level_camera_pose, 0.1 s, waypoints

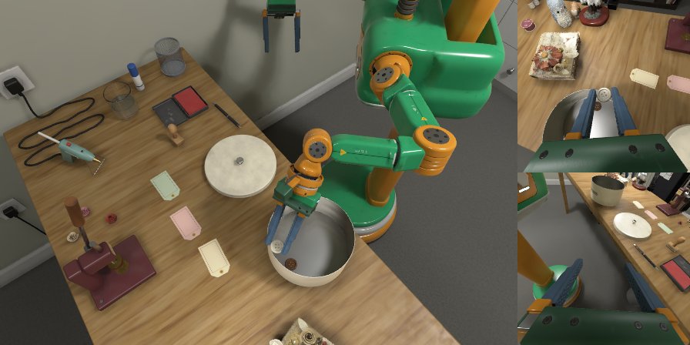R 45 712 862, 1 58 -81, -99 -10 -9, 80. L 15 708 254, -32 78 -53, -85 2 53, 29. Camera 838, -3 86 52, 100 3 0
R511678465501558419401490491080 L504677313468578447415502553029

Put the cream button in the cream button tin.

R511678465501558419401490492080 L516678318461582457427501568023
